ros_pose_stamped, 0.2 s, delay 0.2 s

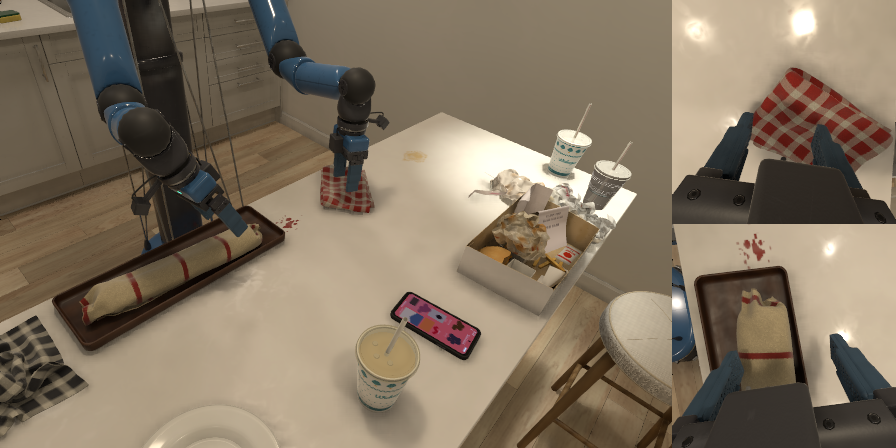R 623 -273 1026, 19 44 -88, 98 -1 21, 94. L 647 57 994, 4 -5 -100, -91 41 -6, 64. Base. Camera 1194 -635 1560, -49 61 -63, 73 68 9
right_pose: {position: {x: 0.6230, y: -0.2732, z: 1.0261}, orientation: {x: -0.673, y: -0.698, z: -0.230, w: 0.085}}
right_gripper: {position: 0.0940}
left_pose: {position: {x: 0.6469, y: 0.0572, z: 0.9937}, orientation: {x: -0.544, y: 0.839, z: -0.034, w: 0.003}}
left_gripper: {position: 0.0641}
base: {forward: 0.0000, left: 0.0000, turn_left: 0.000}

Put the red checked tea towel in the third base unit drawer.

right_pose: {position: {x: 0.6231, y: -0.2732, z: 1.0260}, orientation: {x: -0.673, y: -0.698, z: -0.230, w: 0.085}}
left_pose: {position: {x: 0.6596, y: 0.0467, z: 0.9812}, orientation: {x: -0.436, y: 0.900, z: 0.005, w: -0.003}}
left_gripper: {position: 0.0584}
base: {forward: -0.0001, left: 0.0000, turn_left: 0.000}
